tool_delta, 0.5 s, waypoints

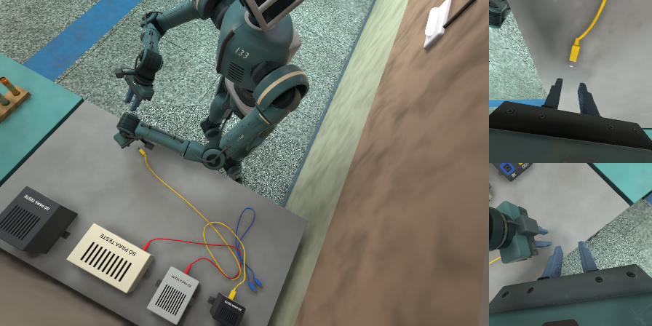R -274 934 595, -44 84 -33, -60 0 80, 31. L -273 1037 491, -17 97 18, -71 0 -70, 31. Base. Camera 1091, 17 91 38, 98 -18 0

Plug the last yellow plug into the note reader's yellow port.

R500500500 L525495525500500499500 B500500500
